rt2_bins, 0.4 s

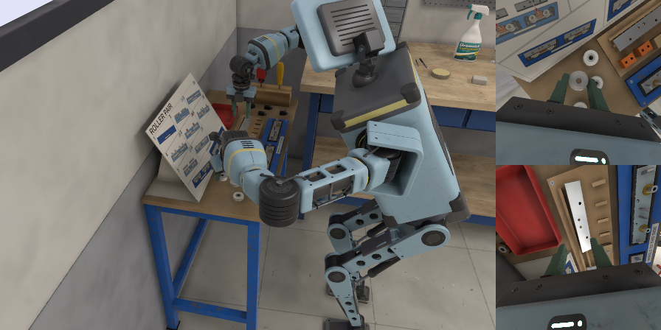R 568 -220 80, 1 0 -100, -100 5 -1, 44. L 546 160 64, 29 -32 -90, -74 -67 0, 36. Base. Camera 243 1217 951, 16 -78 -61, -98 -21 1

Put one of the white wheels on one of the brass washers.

0 140 117 124 129 129 92 152 104 59 128 129 127 92 180 128 128 128
